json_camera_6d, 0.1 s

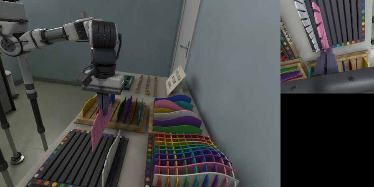R -115 54 480, -10 90 43, -99 -13 5, 2. Base. Camera 397, 10 -90 -43
{"arm": {"position": [-0.115, 0.054, 0.480], "rotation": [-0.106, 0.418, -0.902, -0.989, -0.135, 0.054], "gripper": 0.002}, "base": [0.000, 0.000, 0.000]}

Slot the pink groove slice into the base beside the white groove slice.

{"arm": {"position": [-0.102, 0.101, 0.449], "rotation": [-0.106, 0.421, -0.901, -0.990, -0.128, 0.056], "gripper": 0.000}, "base": [0.000, 0.000, 0.000]}
